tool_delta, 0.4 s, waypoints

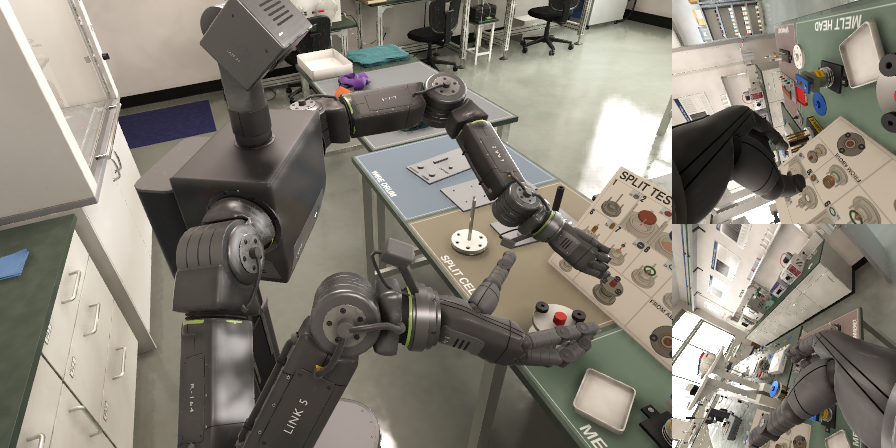R 182 336 306, 84 -5 54, 53 27 -80, 81, tips 13 -10 103, 18 89 104, 3 90 105, -11 90 102, -24 88 86. L 462 619 631, 81 57 16, -20 0 98, 20, tips 13 -17 104, 13 -62 105, 5 -37 62, -8 -34 55, -18 -33 50. Base. Camera 852, -5 60 80, 100 8 0

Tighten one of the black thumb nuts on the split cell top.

R500500500500500500500 L521466471508500506501t500500500i500500500m500500500r500500500l500500500 B521492539
